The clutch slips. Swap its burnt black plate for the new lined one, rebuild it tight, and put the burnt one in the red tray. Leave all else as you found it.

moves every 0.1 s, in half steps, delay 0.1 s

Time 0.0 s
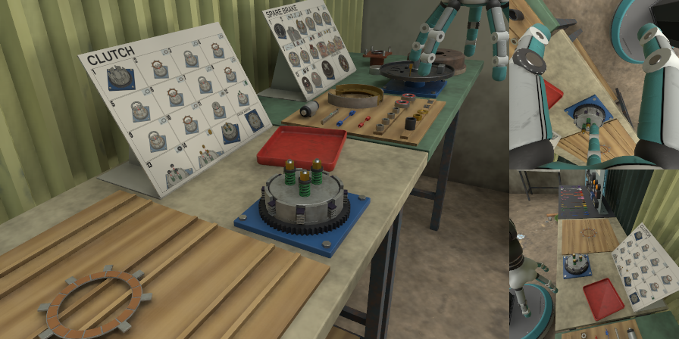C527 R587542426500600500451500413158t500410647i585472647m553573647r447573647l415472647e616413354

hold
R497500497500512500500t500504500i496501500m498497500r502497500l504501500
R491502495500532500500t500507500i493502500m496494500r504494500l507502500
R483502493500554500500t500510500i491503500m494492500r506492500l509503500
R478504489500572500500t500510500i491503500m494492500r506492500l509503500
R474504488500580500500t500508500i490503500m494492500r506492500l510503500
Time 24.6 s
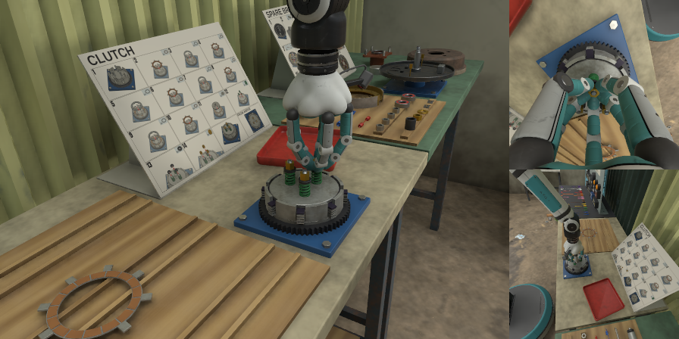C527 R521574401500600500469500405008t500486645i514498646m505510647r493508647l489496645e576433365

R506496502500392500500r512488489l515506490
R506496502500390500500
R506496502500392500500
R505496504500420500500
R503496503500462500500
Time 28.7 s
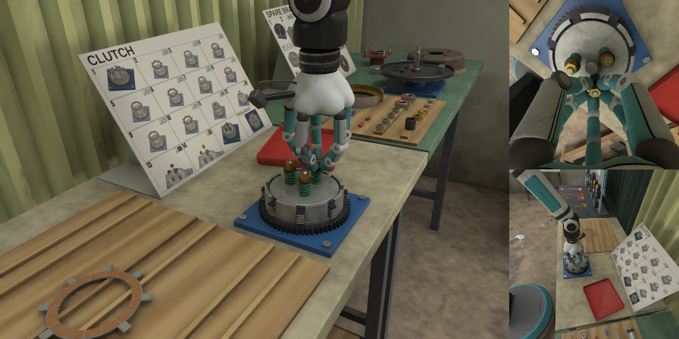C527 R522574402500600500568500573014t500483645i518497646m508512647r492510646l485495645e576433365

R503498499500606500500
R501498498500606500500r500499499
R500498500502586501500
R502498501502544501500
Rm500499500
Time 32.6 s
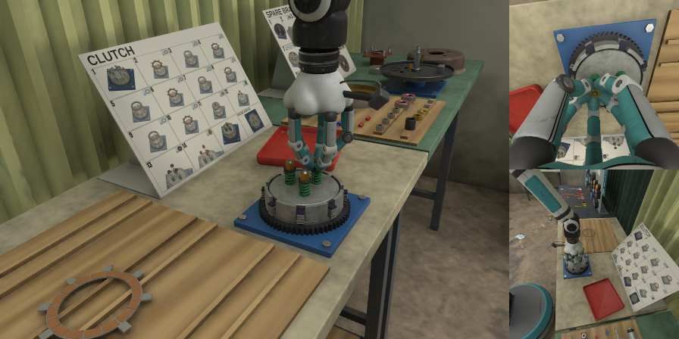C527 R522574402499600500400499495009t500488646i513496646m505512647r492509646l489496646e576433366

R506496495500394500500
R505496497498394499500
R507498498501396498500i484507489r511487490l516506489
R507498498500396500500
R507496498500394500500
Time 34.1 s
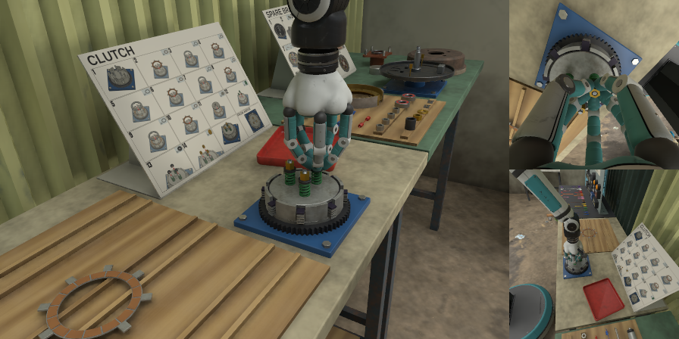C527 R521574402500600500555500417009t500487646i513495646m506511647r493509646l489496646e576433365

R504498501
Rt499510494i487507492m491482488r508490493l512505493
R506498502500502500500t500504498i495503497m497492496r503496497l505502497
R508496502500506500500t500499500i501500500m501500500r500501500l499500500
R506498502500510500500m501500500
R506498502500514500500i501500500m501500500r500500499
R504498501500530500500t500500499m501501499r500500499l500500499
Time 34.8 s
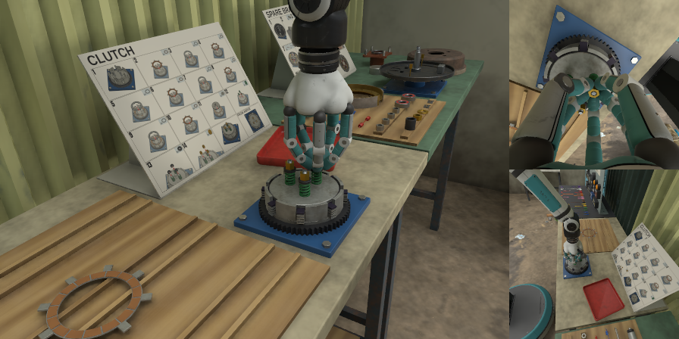C527 R522574402500600500551500414013t500485646i515495647m506513648r491511647l486496647e576432365

R504498501500548500500t500498499i503499500m502502499r499502499l499499499
R504498501500574500500t500497500m502503500r499503500l498498499
R504498501500594500500t500497500r499502500
R502498501499604502500t500499500i501500500m501501500l499499499
R502498501499606502500t500501500
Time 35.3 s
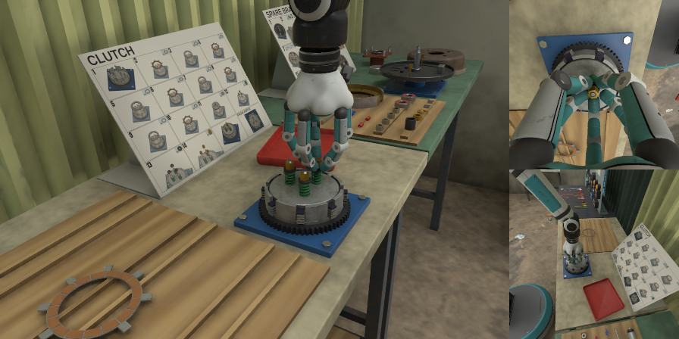C527 R522574402500600500491500400019t500482646i517494647m508515647r490513647l484494646e576432365

R503498499500606500500
R503498499500606500500l500500501
R502498501500606500500
R502498501500606500500t500499500m502501500r499501500l499500501
R502500501500606500500
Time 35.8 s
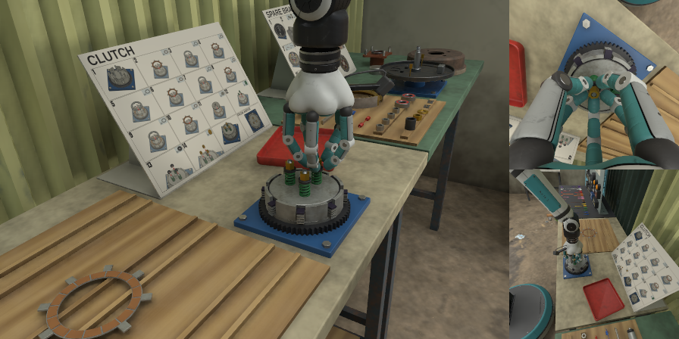C527 R522574402500600500412500452018t500483646i517494647m509515647r490514647l484494646e576432365

R502500501500606500500
R502498501499606502500m501500500
R502498501499606502500t500499501
R502498501500606500500m500499500
R502498501500606500500
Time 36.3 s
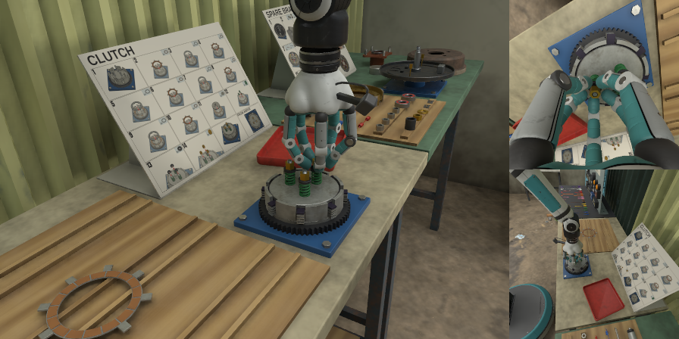C527 R522574402500600500411500546021t500482646i517494647m511516647r489515647l483494647e576432365

R503498499500606500500
R503498499500606500500
R502498501500606500500
R502498501499606502500
R504498501499606502500
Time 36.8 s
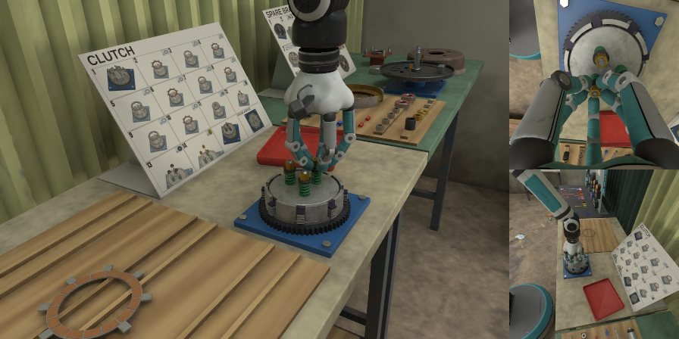C527 R522574402500600500488500599021t500481647i517494647m511515647r489515647l483494647e576433365

R504498501500606500500
R502498501500606500500
R501498498500606500500
R503498499500606500500
R502498501500606500500
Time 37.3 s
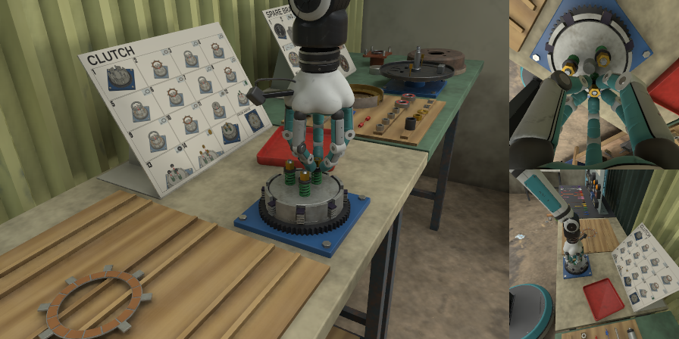C527 R522574402500600500576500565021t500481647i517494647m511515647r489515647l483494647e576432365

R502500501500606500500
R502500501500606500500
R502498501502582501500
R502498501502542501500
R503498499
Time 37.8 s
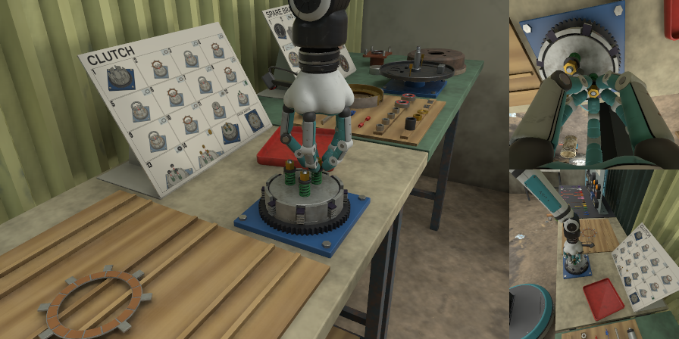C527 R522574402500600500599500486021t500481647i517494647m511515647r489515647l483494647e576432365

hold
hold
R502498501500498500500t500504500i497501500m498496500r503497500l503501500
R502498501500494500500t500506500i495502500m497495500r503496500l505502500
R502500501500488500500t500506500m497495500r503496500
R504500499500480500500t500501500i495502500m496495500r504496500l505502500
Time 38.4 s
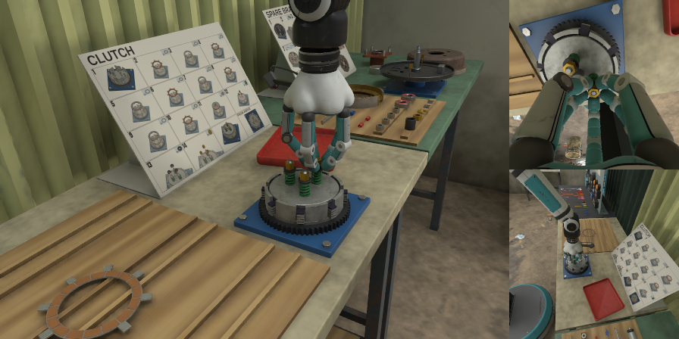C527 R522574402500600500599500486016t500484647i515495647m509513647r490513647l485495647e576432365

R504500499500462500500t500500499i499500499m499499499r504496499l501500499
R504500499498442499500t500506497i494502497m496495496r503496497l505502497
R502500501498418499500t500512494i487504492m493490492r506492493l511504493
R502500501500402500500t500515492i481506488m489484488r510487489l517506489
R503498499499394502500t500515492i480506487m489483488r511486489l518506489
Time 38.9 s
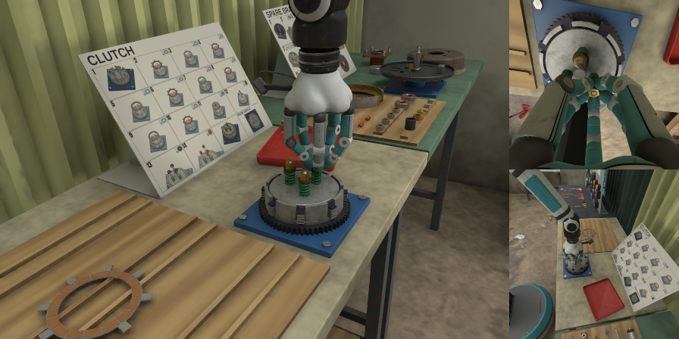C527 R522574402500600500596500529010t500486647i514496647m507511647r492510646l488496646e576433365

R503498499500392500500m490483488l517506489
R504498499500392500500i481505488
R504498499500390500500l516505490
R503498499500390500500
R503498499500392500500
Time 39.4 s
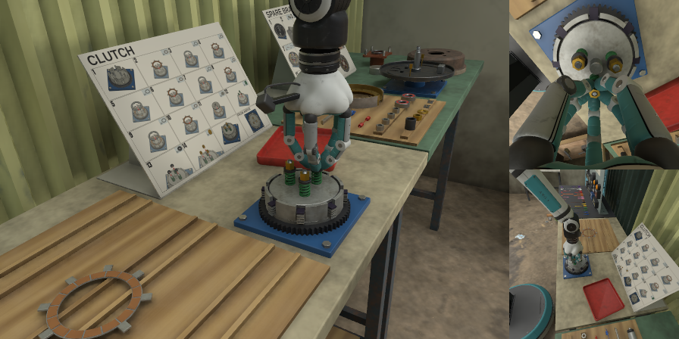C527 R522574402500600500528500596009t500488647i513496647m507511647r493510646l489497646e576432365

R503498499498392499500i480506487m491482488
R503498499498392499500
R504498499500392500500
R504498499500392500500i481506488m492481488
R505498497500390500500
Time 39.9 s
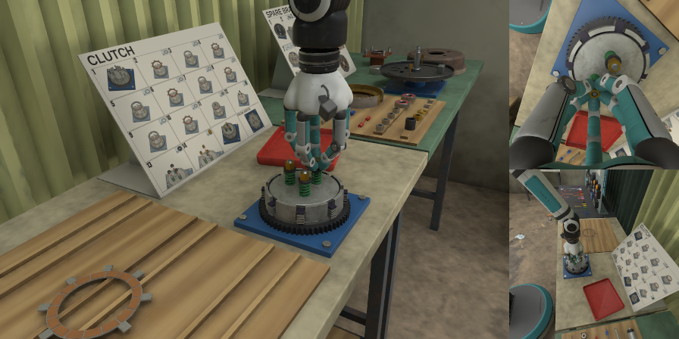C527 R522574402500600500434500575009t500488647i513496647m507511647r493510646l489497646e576432366

R505498497500390500500
R505498497500392500500
R505498497501392498500
R505498497501392498500i481506488m493480488
R505498497500390500500
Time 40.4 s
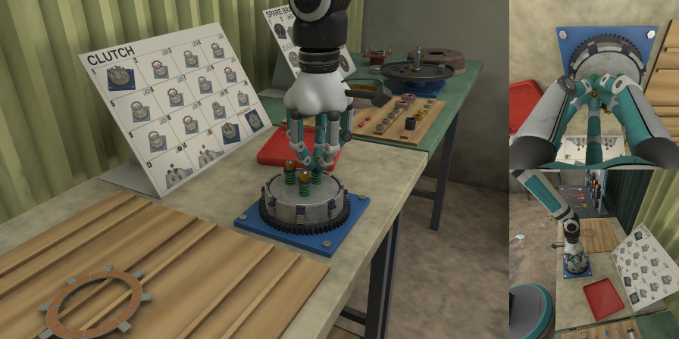C527 R522574402500600500401500485009t500488647i513496647m507511647r493510646l489497646e576432365

R505498497500390500500
R505498497500392500500
R506496500500392500500
R506496500500392500500
R506496500501392498500
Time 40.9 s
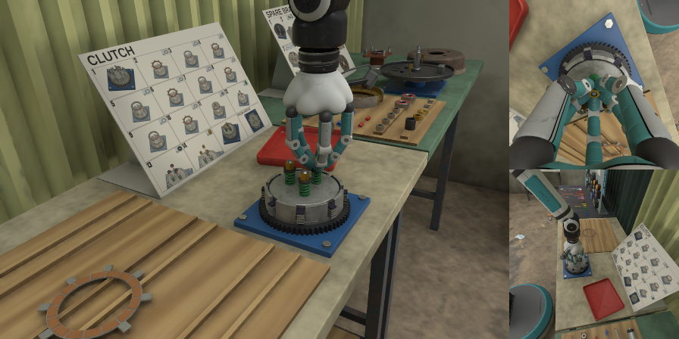C527 R522574402499600500459500409009t500488647i513496646m507511647r493510646l488496646e576432365

R506494500501390498500
R506494500500390500500
R506492500500392500500
R504490499500416500500
R504490501500450500500
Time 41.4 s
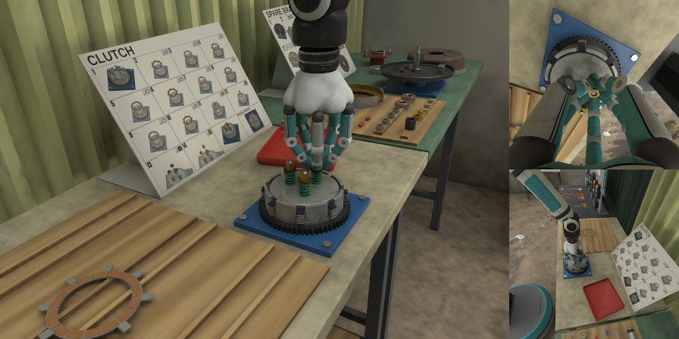C527 R522573402500600500555500417009t500487647i513496647m507510647r493509646l488496646e576432365

R504482501500480500500
R501468503
R488464511500522500500
R463470524500556500500
R438492539500578500500i481508487m493480487r509487490l515505490
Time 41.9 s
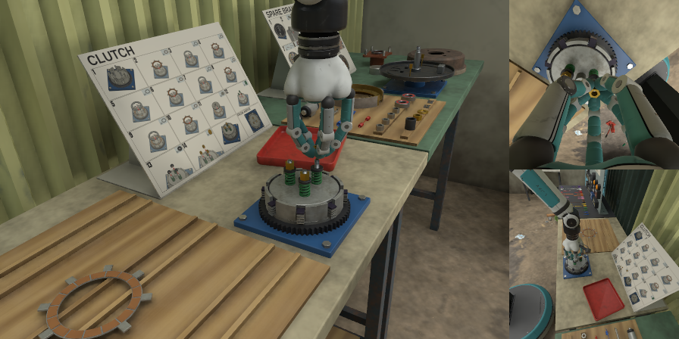C527 R521568402500600500569500427009t500487647i513495647m508510647r494509646l489497646e578430364

R420518548500584500500
R413540552499580502500
R414552553499576502500
R422564549500576500500t501514492r508487491l514503491
R429572545502576501500
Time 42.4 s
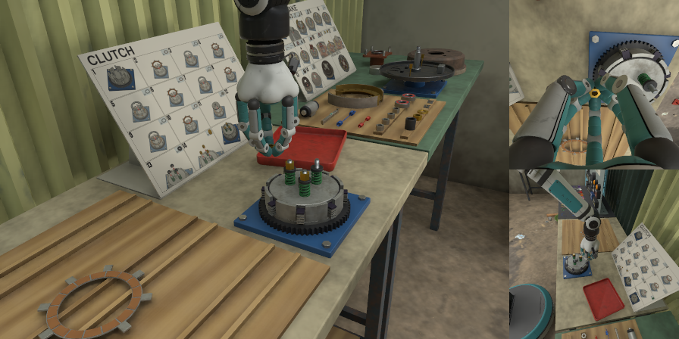C527 R500574415500600499504499400009t500487647i514495647m509510647r494510646l489497646e566446372

R444574533501566503500
R464570520501552503500
R484554512501534503500
R496536505
R500516500t501514492m491481487r506487491l514503492
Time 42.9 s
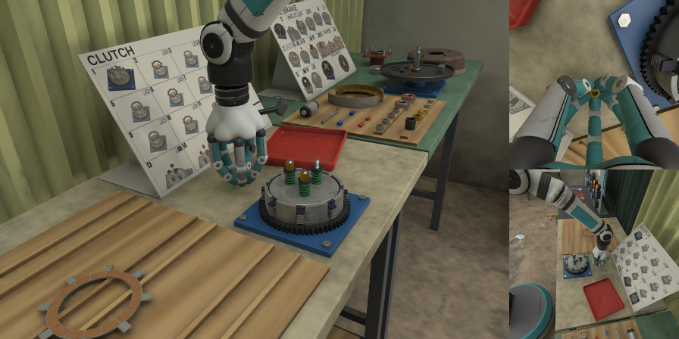C527 R487592423501600499452500412009t500487647i514495647m509510647r494510646l489497646e555468378

R503506499
hold
Rt501514492i480509486l514503492
Rt501514492r506488492
R502500501t501514492
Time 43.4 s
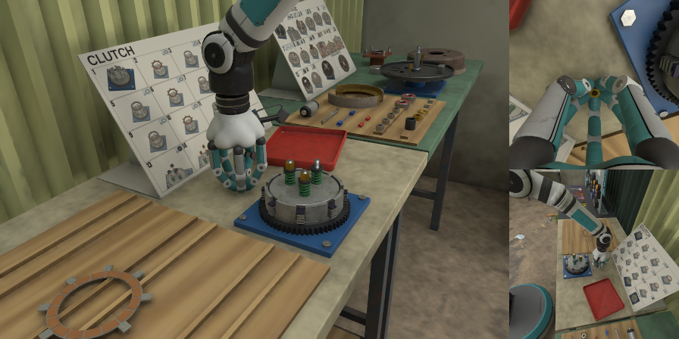C527 R487595423500600500451500413009t500487647i514496647m508510647r494509646l489496646e555469379

R502504501t501514492l514502492
R502506501t501514491i479508486
R502498501t501514492
Rt501514492m491481487
Rt502514492
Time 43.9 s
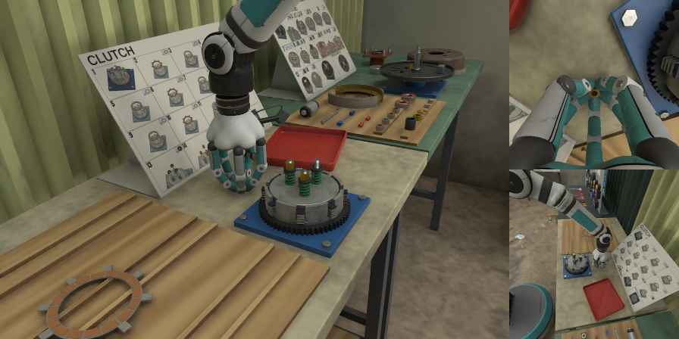C527 R487595423500600500451500413009t500487647i514496647m508510647r494509646l489496646e555470379

R503498499t502514492
Rt502514492
Rt502514492
Rt502514492r506488493
R503500499t502514492
R503502499t502514492
R502504501t502514491l513503492
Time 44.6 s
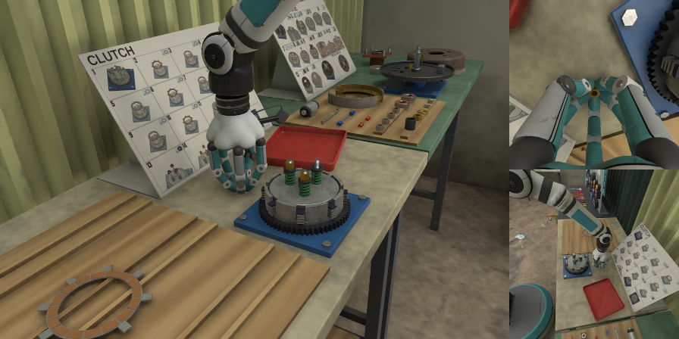C527 R487595423500600500451500413009t500487647i514496647m508510647r494509646l489496646e555470379

R502506501t502514491
Rt502514492
Rt502514492l513502492
Rt502514492
Rt502514492i479507486
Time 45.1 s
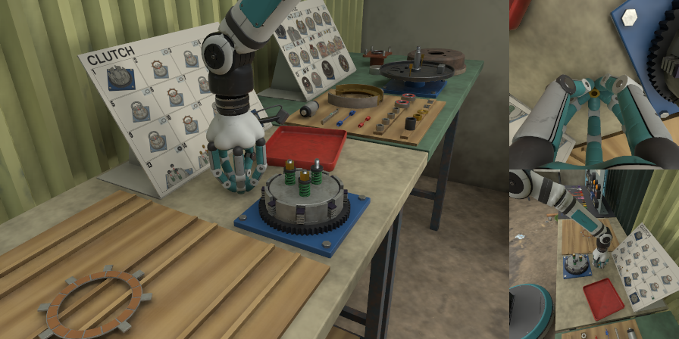C527 R487595423500600500451500413009t500487647i514496647m508510647r493509646l489496646e555470379

Rt502512493i482506488m492484489r505490494l511502494
R503502499t501505498i492503496m497493496r502496498l505501498
R503500499t500499500i501500500m500501500r500501500l500501500
R502498501l500500499
Rt500499500i501500500m501500500r500500499l500499500
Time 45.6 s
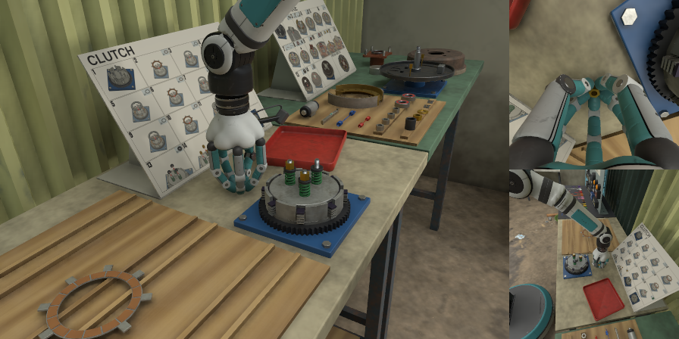C527 R487595423500600500451500413012t500486647i515495647m508511647r493511647l488496647e555470379

Rr499500499l499499499
Rt500498500i502500500m502501500r498501500l498499500
Rt500495499i504499499m504504499r496505500l495498499
Rt500495499i505498499m504505499r497504500l496499500
Ri503499500m502504500
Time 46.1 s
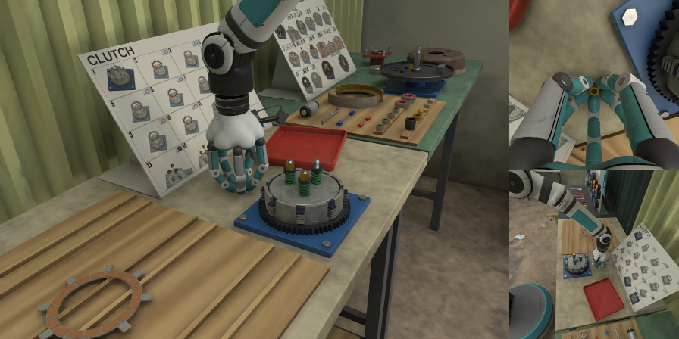C527 R487595423500600500451500413018t500482647i518495647m511513646r490513646l485495646e555470379

Rt500499500i500499500m500501500l498500501
R503482499500502500500t500501500i499500500
R504464499500506500500
R508452496500536500500
R511452493500574500500i499500500
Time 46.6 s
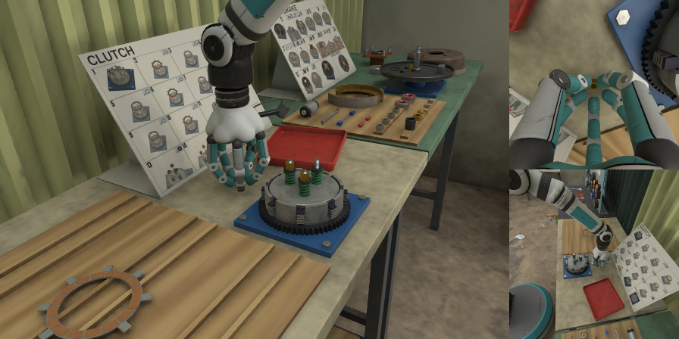C527 R488591423500600500447500415022t500481646i519494646m512515646r489515646l482494646e556467378

R514456490500596500500
R514460488500602500500
R517464486500604500500
R520466483500606500500
R524466482500606500500
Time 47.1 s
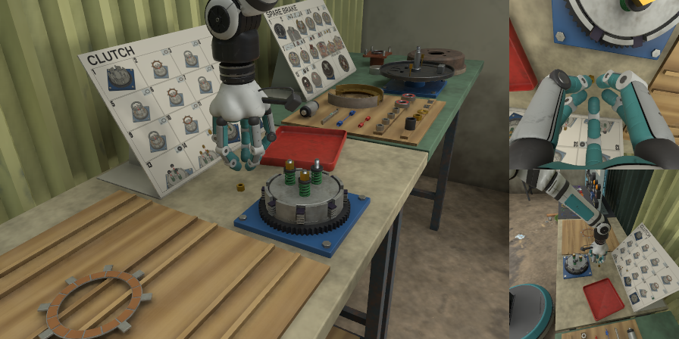C527 R491580420500600500401500488022t500481646i518494646m511515646r489515646l482494647e559457375

R525468481498606499500
R525470481498604499500
R527472479500604500500
R528472477500606500500
R528476477500606500500
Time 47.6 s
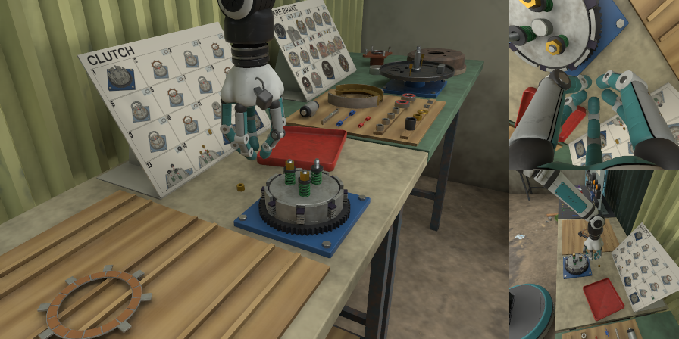C527 R497572414500600501434500575022t500481646i518494646m511515646r489515646l482494647e564447371

R527478479500606500500
R527480479500606500500
R527482479498604499500
R527486479499604502500
R525488481500606500500
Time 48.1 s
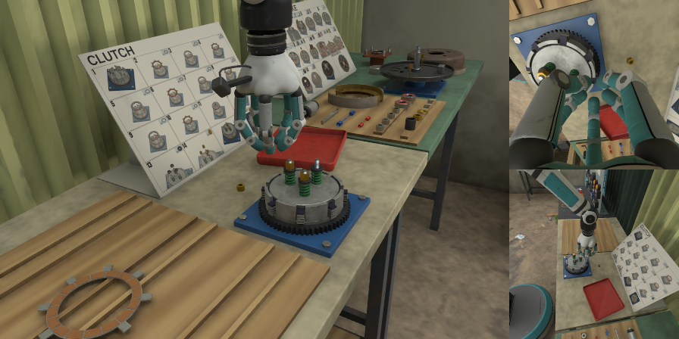C527 R504567408500600500525500597022t500481646i518494646m511515646r489515646l482494647e569439367

R524490482500606500500
R521494486500606500500
R519500485500606500500
R516502488500606500500
R514510490500596500500
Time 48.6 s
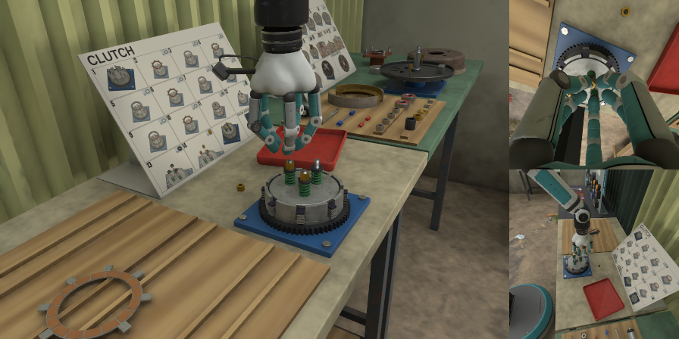C527 R509566404500600500594500533022t500481646i518494646m511515646r489515646l482494647e573435364

R511522493500568500500
R508532496500540500500
R504532499499518502500
R502524501
R502512501500500500500
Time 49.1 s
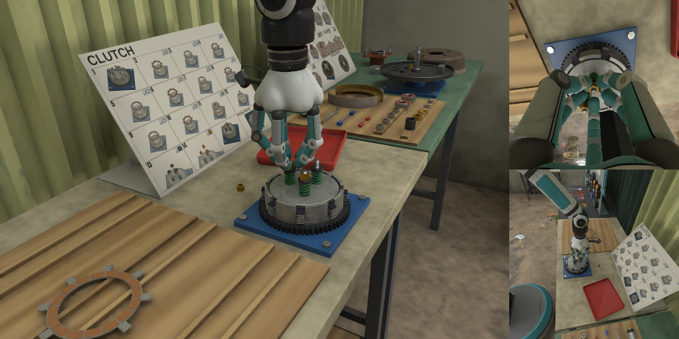C527 R511573402500600500599500488022t500481646i518494646m511515646r489515646l482494647e571436365

hold
hold
R503498499500498500500t500502500i498501500m499499500r501499500l502501500
R503498499500494500500t500504500i496502500m497497500r503497500l505501500
R502498501500490500500t500504500i496502500
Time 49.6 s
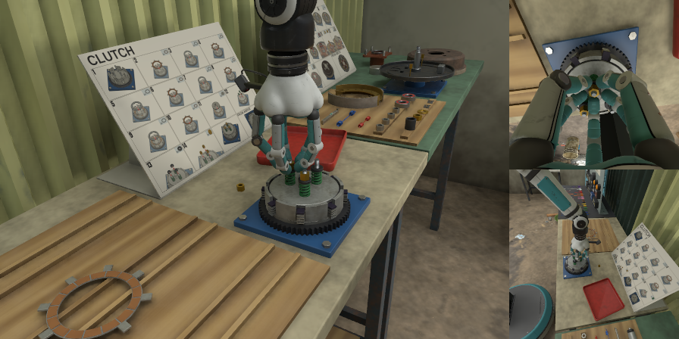C527 R511574402500600500599500490021t500482646i517494646m511515646r489514646l483495647e570437366

R502498501499488502500t500504500i495502500m497496500r503497500l505501500
R502498501499482502500t500504500i495501500m497496500r502496500l505502500
R502498501500474500500t500504500i497501500m499498500r501498500l503501500
R502498501500464500500t500502499i496501498m498497498r502497498l504502497
R504500501500456500500t500506496i490503494m494491494r507492494l511504493
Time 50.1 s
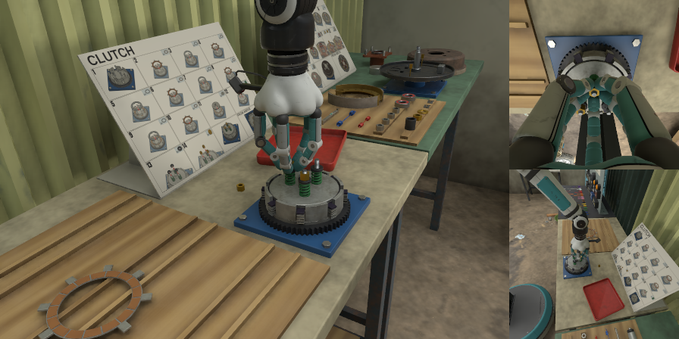C527 R510574402500600500600500507013t500487647i513496648m508512647r491512647l487495648e570437366

R504500501500446500500t500510494i484504490m490486490r511487490l516506489
R504498501500436500500t500511493i484504489r511487489l517508488
R504498499500426500500i485503490m492487491r511488490
R504496499500418500500m494487491l515510489
R504496499500408500500i484500491r511490491l515511489
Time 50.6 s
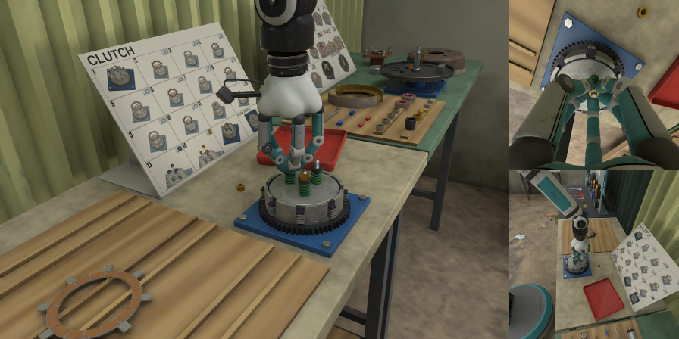C527 R510574402500600500580500561010t500487646i513499646m505512646r491509646l489493646e570437366

R502496501500400500500i483498491m495486491
R502496501500396500500i481496490m497485491r512493493l514509491
R502496501500392500500
R502496501500392500500i480494490m499483491r513494493l513510491
R500496500498392499500
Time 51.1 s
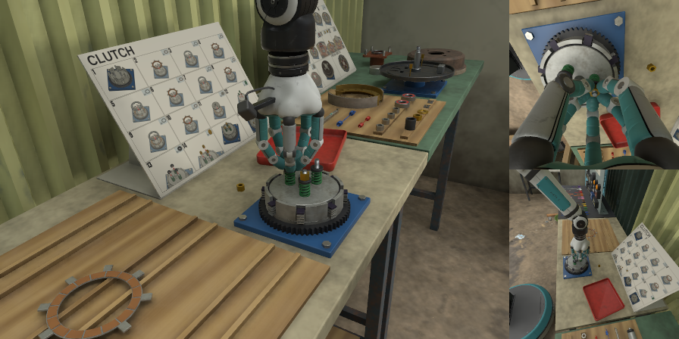C527 R511574402500600501499499600009t500487646i514501646m504512646r492508645l489496646e570437366

R500496500498392499500i480493489
R501496498500394500500
R501496498500394500500
R503496499500392500500r510494493l513505491
R503496497500392500500
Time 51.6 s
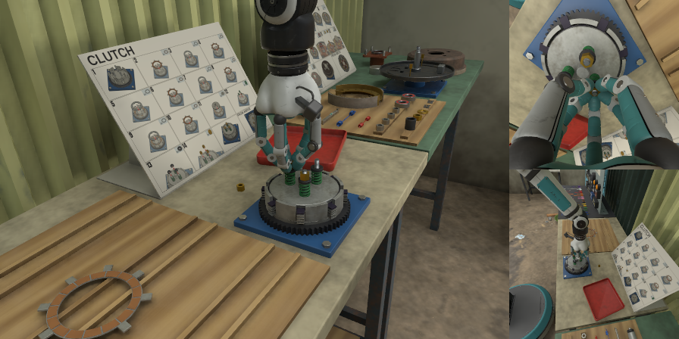C527 R510574403500600500416500554009t500487646i514497647m507510646r494509645l489499646e570437366

R503496497500394500500l513503492
R503496497500394500500
R503498497500392500500i479497488m495486491r507493494l513502492
R505498497500392500500
R505496497501394498500i479498488r505493495l513501492
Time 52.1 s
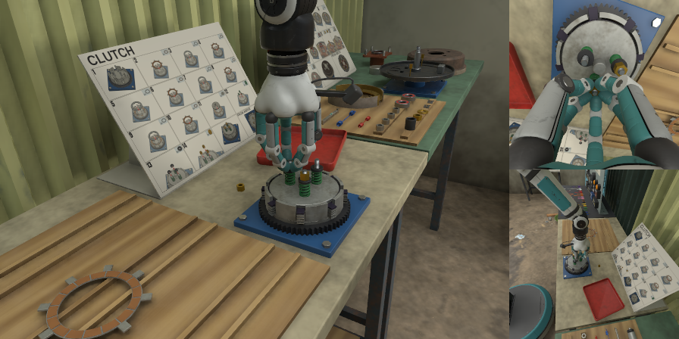C527 R510574403499600500408500460009t500486646i514496647m508510646r496510645l489499645e571437366

R507496498501394498500
R507498498500392500500t500512493m494487492l514500492
R506496500500392500500
R506496500500394500500i479499488m494488492r505494496l514499492
R506498502500394500500
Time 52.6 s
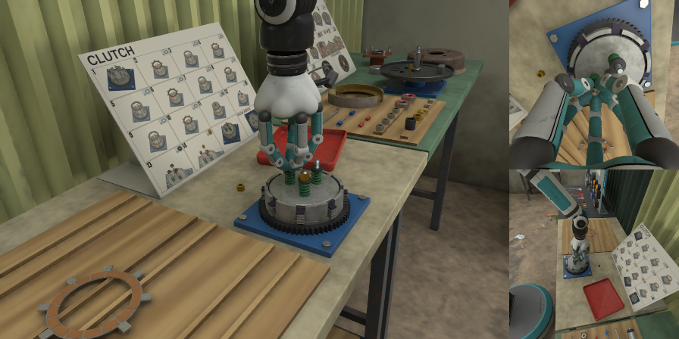C527 R510574402500600500483500401009t500486646i514496647m508510646r495510645l489498645e570437366

R506496502500394500500
R506496502500394500500
R505498504500400500500r504494496l514498492
R505496504500436500500
R503496503
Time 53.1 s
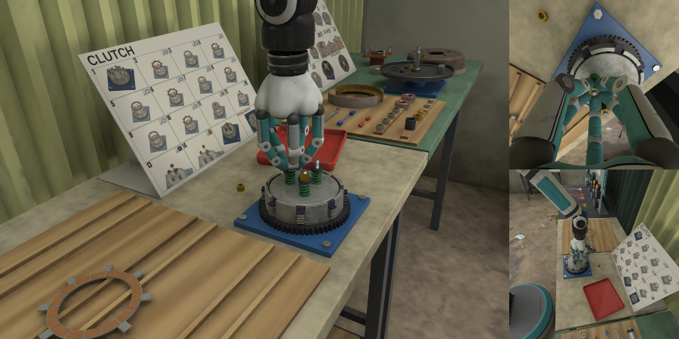C527 R510574402500600500569500427009t500486646i514496647m507510646r495510645l489497646e571437366

hold
R503496503500500500500t500513492m496488493l514498492
Rr504495497
hold
R502498501500500500500
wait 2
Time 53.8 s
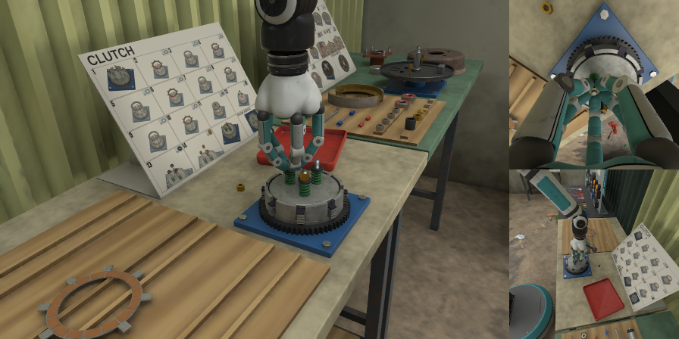C527 R510574402500600500572500431009t500486646i514496647m508509645r494509645l489496646e570437366

Rt501514492i479500487m496489493r503496497l514497493
R502498501500500500500
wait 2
Rt501514492r502496498
Rt501513492i480502488m496490494l513500493
R503498503500502500500t500506497i490500495m498495497r501498499l506499497
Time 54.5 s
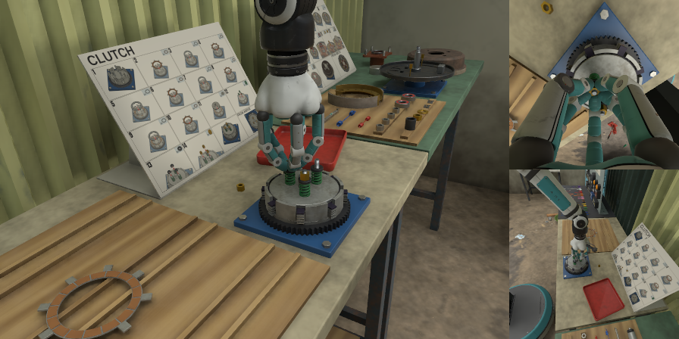C527 R510574402500600500572500431009t500486646i514496647m508510645r494509645l489496646e570437366

R503496503500506500500t500499500i500499500m501500500r501500500l500499500
R503496503500510500500m501500500r500501500l500499500
R503498503500512500500i501499500m501500500l500499500
R503498503500524500500t500500499m501500499r500501499l500499499
R503498503500542500500t500499499i501499499m501501499r499501499l499499499
